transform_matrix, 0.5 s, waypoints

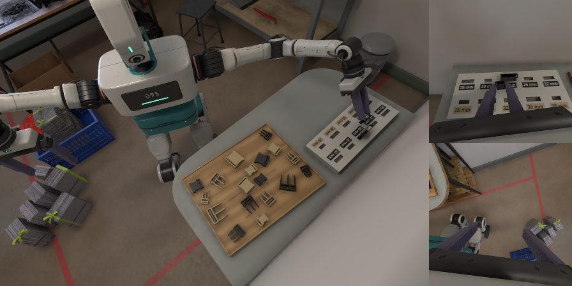R 330 -350 231, 0 0 -100, 0 -100 0, 128. L 355 752 86, 55 27 -79, 51 -85 7, 27. Base. Camera 746 157 833, -50 2 -87, 23 97 -11
right matrix: 1.000 -0.001 -0.001 0.330 -0.001 -1.000 0.002 -0.350 -0.001 -0.002 -1.000 0.231; gripper: 0.128
left matrix: 0.657 0.515 0.550 0.355 0.445 -0.855 0.268 0.752 0.608 0.069 -0.791 0.086; gripper: 0.027
base: 0.000 0.000 0.000

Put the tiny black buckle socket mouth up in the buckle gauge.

right matrix: 1.000 0.000 -0.001 0.330 0.000 -1.000 0.001 -0.350 -0.001 -0.001 -1.000 0.232
left matrix: 0.625 0.449 0.639 0.363 0.311 -0.893 0.324 0.807 0.716 -0.004 -0.698 0.070; gripper: 0.000
